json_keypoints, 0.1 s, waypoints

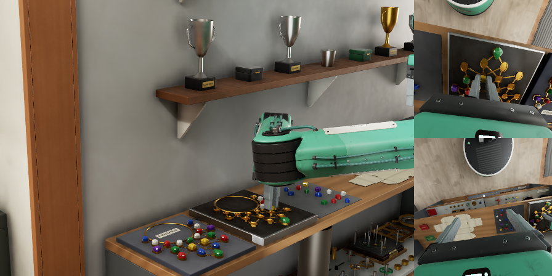R 402 -135 313, 0 0 -100, 0 100 0, 110. L 599 241 49, 0 1 -100, -1 100 1, 14. Camera -387 1483 671, 68 -68 -27, -71 -71 2
{"right": {"points": [402.0, -134.8, 432.6, 401.7, -199.9, 312.6, 401.9, -69.9, 312.5]}, "left": {"points": [599.2, 240.4, 169.3, 599.3, 258.0, 49.4, 599.6, 224.0, 49.2]}}

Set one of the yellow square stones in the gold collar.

{"right": {"points": [402.1, -135.1, 432.6, 401.9, -200.2, 312.6, 402.0, -70.2, 312.5]}, "left": {"points": [598.8, 241.2, 161.3, 599.0, 251.1, 41.3, 599.4, 231.1, 41.3]}}
